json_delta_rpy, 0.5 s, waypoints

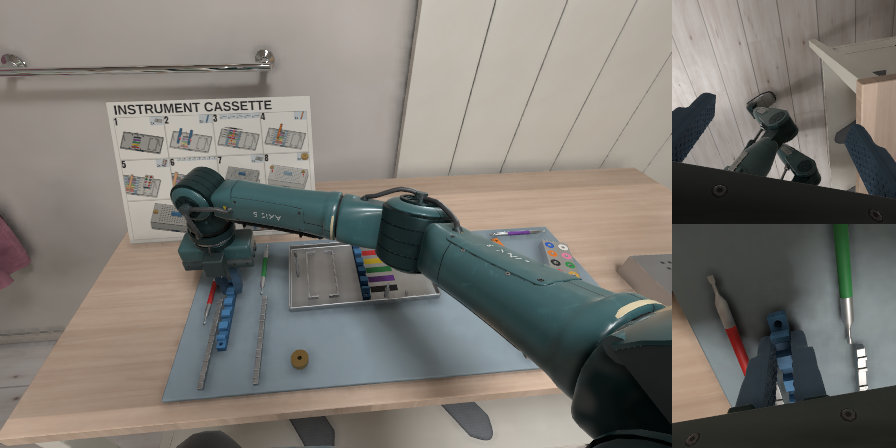R 521 23 847, 0 0 -100, -27 -96 0, 13. L 287 423 982, 0 1 -100, 79 -62 0, 110. Base. Camera 109 -30 1311, 71 -27 -65, -35 -94 0

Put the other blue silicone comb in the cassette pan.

{"right": {"position": {"x": -0.8, "y": -8.4, "z": 49.8}, "rotation": {"roll": 0.0, "pitch": -0.1, "yaw": 0.0}, "grip": 0.00}, "base": {"forward": -0.1, "left": -0.1, "turn_left": 0.0}}
